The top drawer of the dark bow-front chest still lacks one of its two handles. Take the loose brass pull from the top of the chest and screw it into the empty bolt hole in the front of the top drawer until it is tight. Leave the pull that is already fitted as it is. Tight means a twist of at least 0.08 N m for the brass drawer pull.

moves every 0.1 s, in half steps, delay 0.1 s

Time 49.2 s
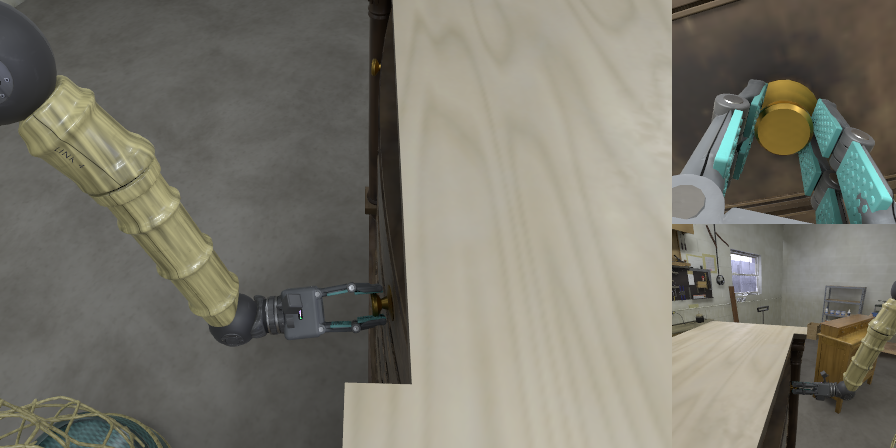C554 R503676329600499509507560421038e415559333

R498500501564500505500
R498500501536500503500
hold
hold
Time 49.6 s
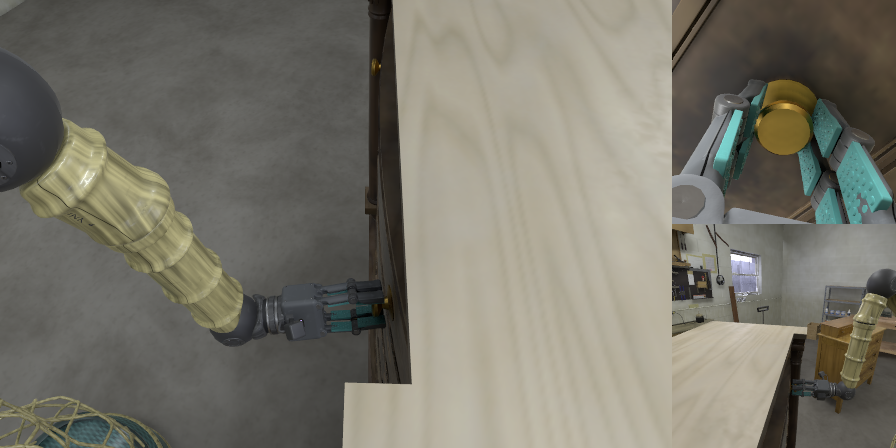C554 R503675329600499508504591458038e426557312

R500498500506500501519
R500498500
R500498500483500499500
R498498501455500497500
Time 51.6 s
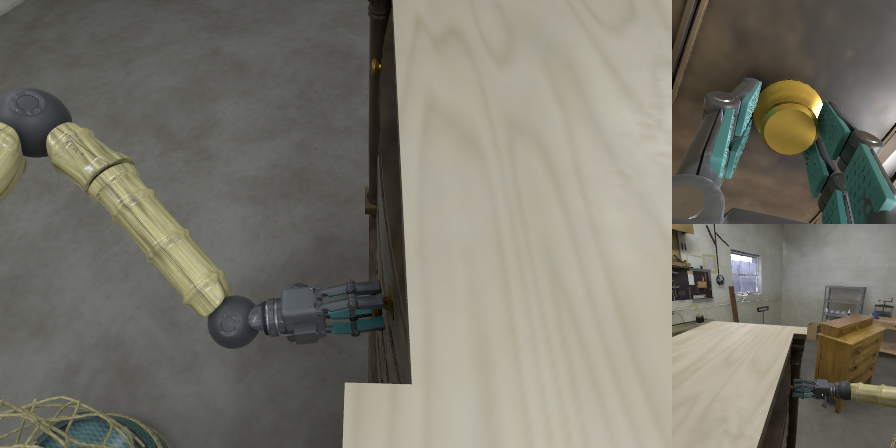C554 R503676328600499509497404529042e361628393

R499512498490502499500
R501512497531500503500
R501510497544500504500
R501510497539500505500
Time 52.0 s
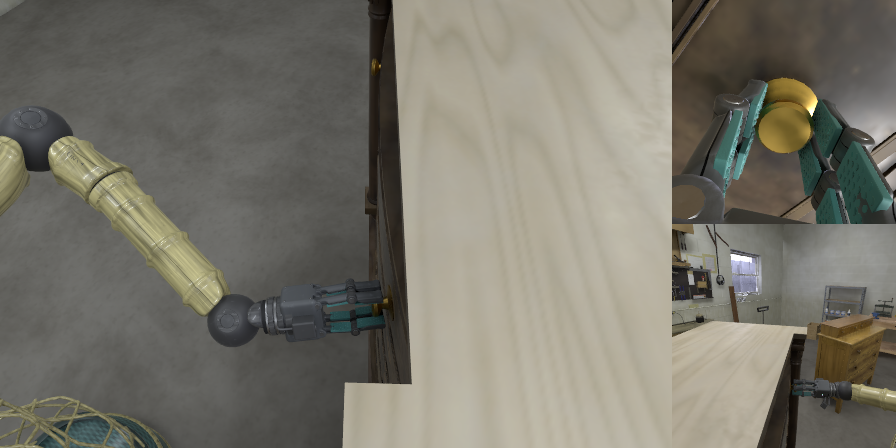C554 R503676328600498509495409541038e358633393

R499510498538500506500
R499510498538500506500
R500510500537498504500
R500510500540498507500
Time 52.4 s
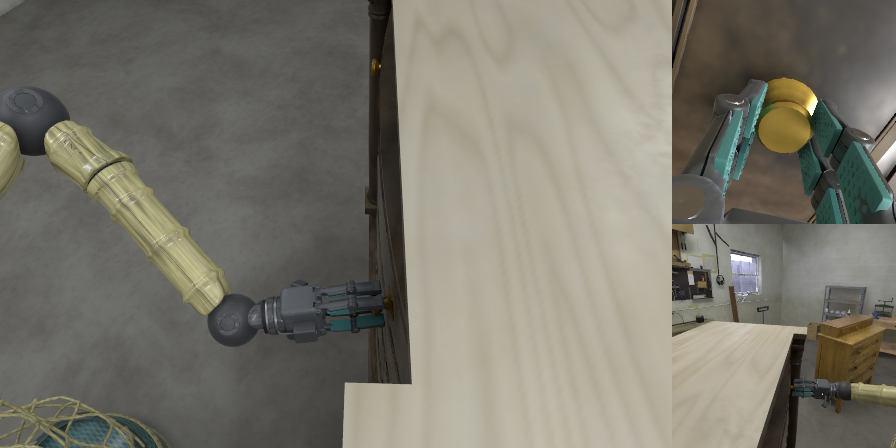C554 R503676328600498508497401513038e363623392

R502508499568498508500
R502508499594498512500
R502506499607498513500
R502506499609498512500
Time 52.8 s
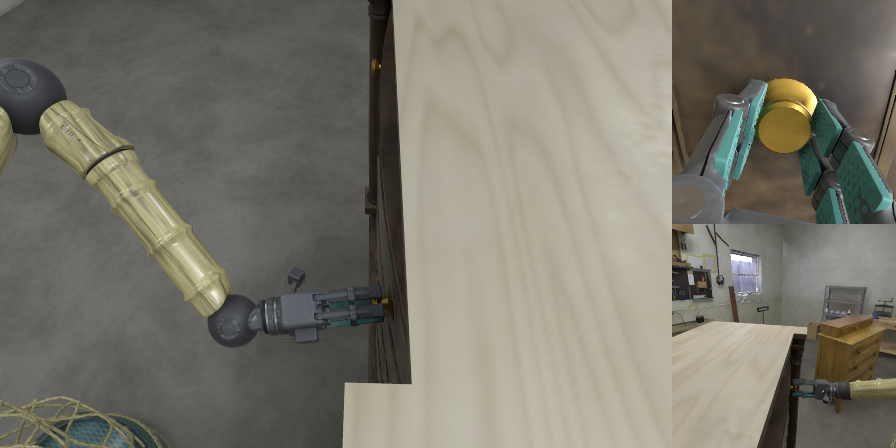C554 R503676328600498509501407465038e373605387

R503504501609498512500
R503504501610498513500
R503502501610498513500e595392386
R503502501609498512500
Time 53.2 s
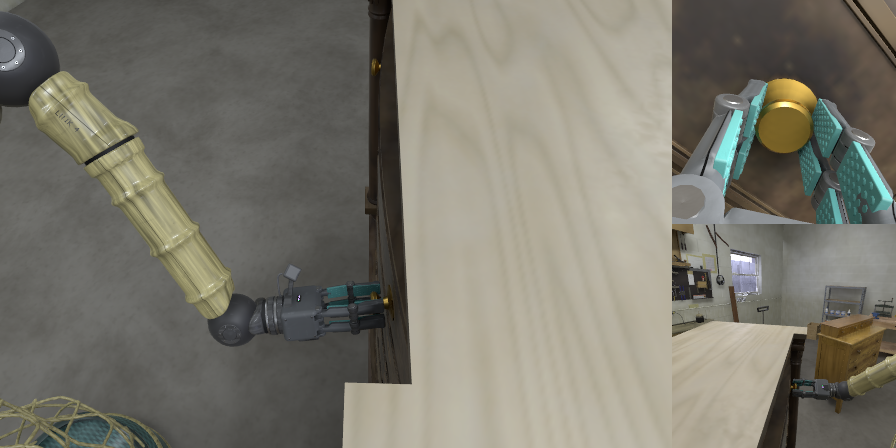C554 R503676328600498508507463407038e391580370

R503500501609498512500e595420365
R503500501610498510500
R503498501610498510500e592450342
R504498499605498509519
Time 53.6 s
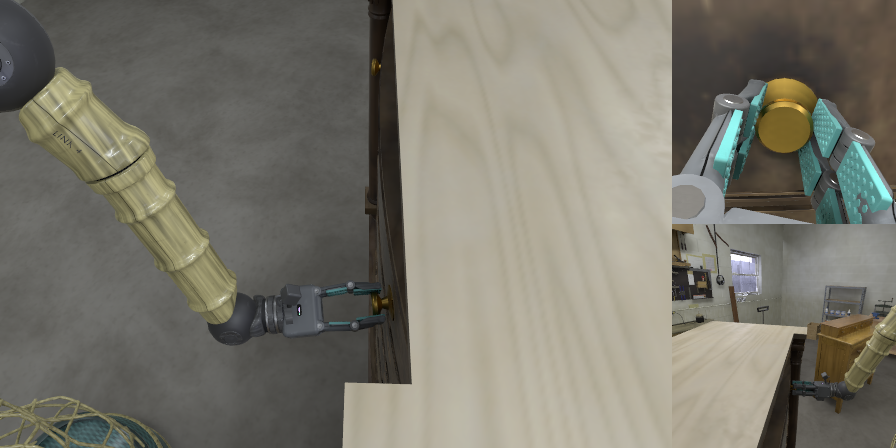C554 R503676329600499508507552415038e415559333

R503498498587498507500
R502498499561498505500
R498498501513500501500e511498476
R498498504464500497500
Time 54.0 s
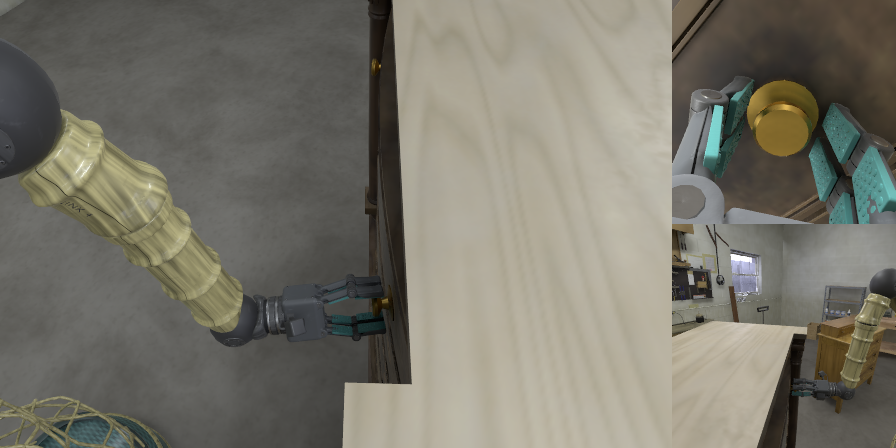C554 R504676328600499508504589455057e424557315

R496498505425500492500
R495500503401502492500e425526644
R495500503392502490500
R497500499392502490500
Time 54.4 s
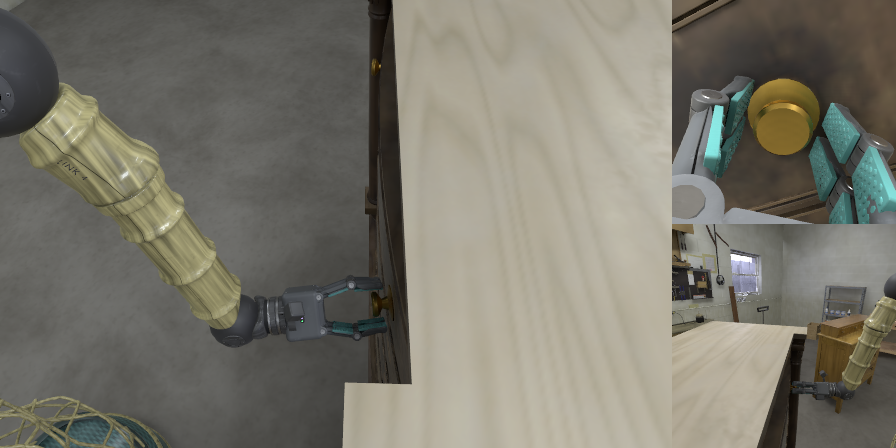C554 R503676329600499509508547412057e410563344

R499502498391502491500e409572633
R498502501391504491500
R496502501392504490500
R496500501392502490500e412606599
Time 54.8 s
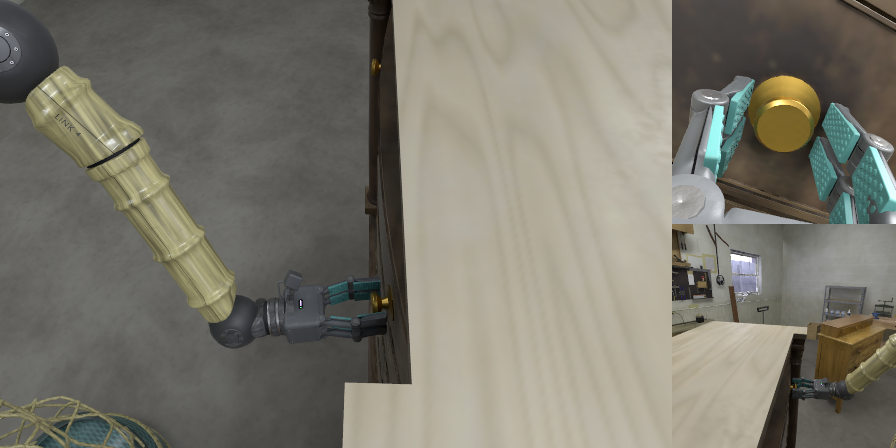C554 R504677328600500509508466406057e389581371

R497502499392502490500
R499502496391504488500
R498502497390504490500
R497500499392502490492
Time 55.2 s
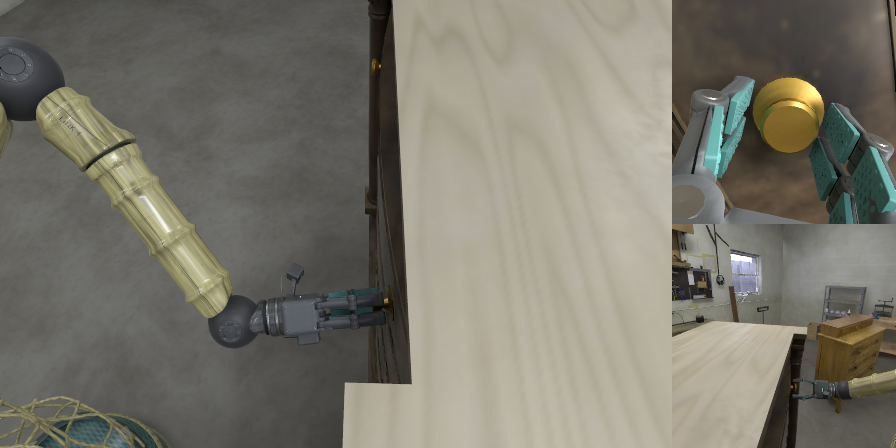C554 R503677328600500509503407463057e371608388

R496500498392502490500
R498502497394502489482
R499502498414502490500
R499508498443502495500e478552503
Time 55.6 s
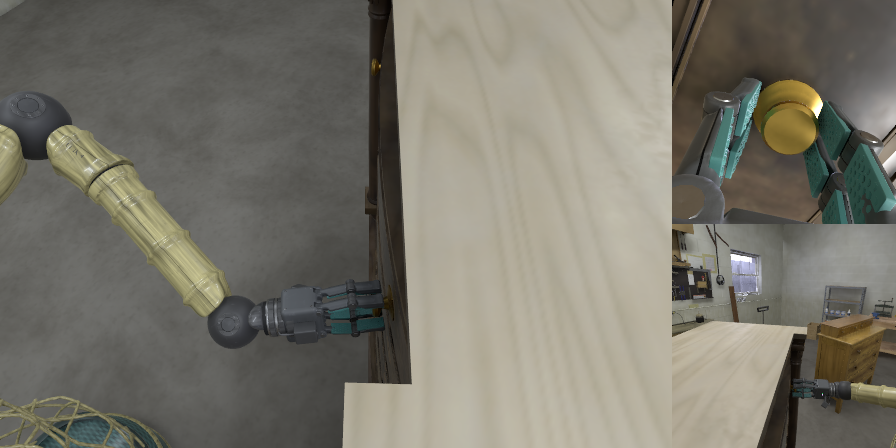C554 R503676328600499509496406533042e360630393

R499512496490502499500e512470499
R501510497537500504500e537422494
R501510497575500508500
R501510497599500511500
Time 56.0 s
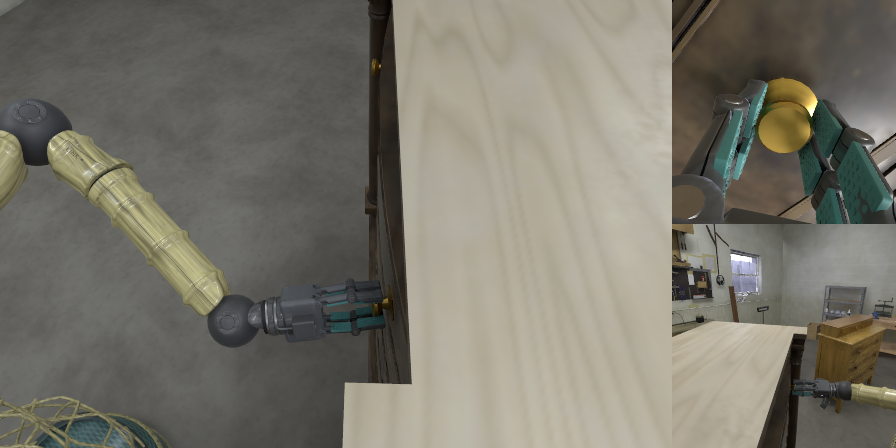C554 R503676328600498509495410543038e360628393

R501508497602498512500
R502508499599498511500e568388457
R502506499602498512500e566398451
R502506499607498513500
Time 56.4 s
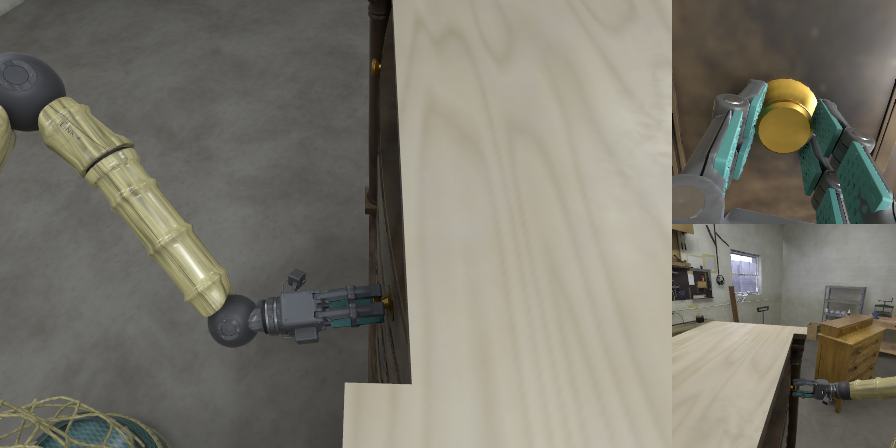C554 R503676328600498509501407462038e377598383

R502506499610498513500
R502504499610498513500
R503504501610498513500
R503502501612498512500e598404372
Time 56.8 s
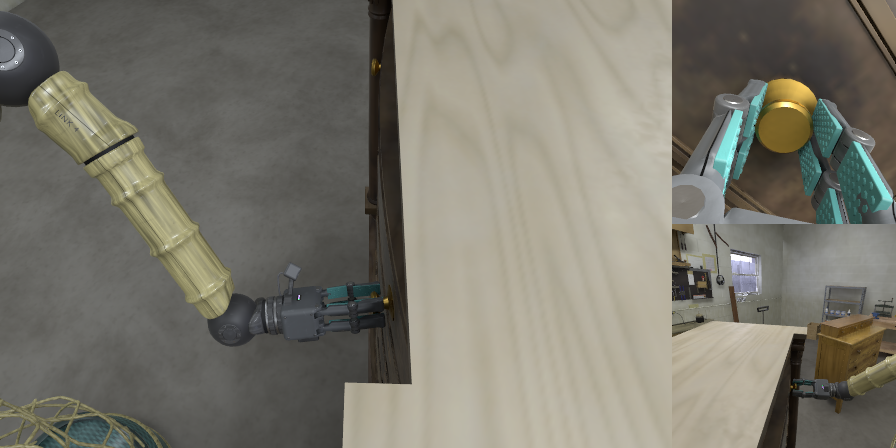C554 R503676328600498508507465407038e395574364

R503502501612498512500
R503500501610498510500e595432350
R503500501610498510500
R504498499610498510500
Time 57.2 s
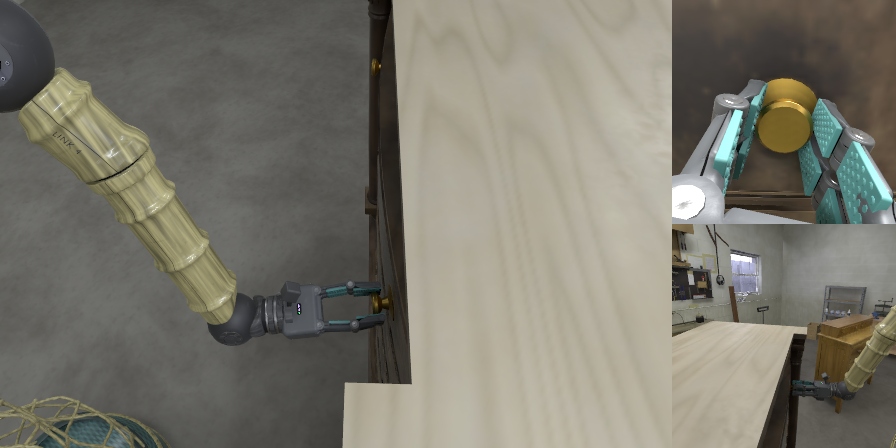C554 R503676329600499508508546412038e416559333

R504498499595498509500e574482355
R504498499574500506500
R503498501544500504500
R503498501517500501500
